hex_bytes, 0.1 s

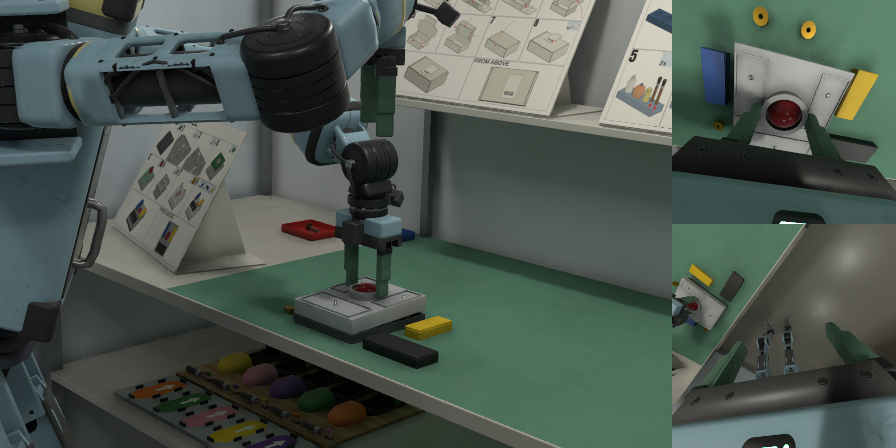R 55 190 1355, 0 100 0, 13 0 -99, 110. L 62 517 1728, 1 100 1, 67 1 -74, 61. Base. Camera 1362, 0 23 97, 100 -2 0

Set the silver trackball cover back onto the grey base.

8008008008008008000008027F380A800800800878800800800
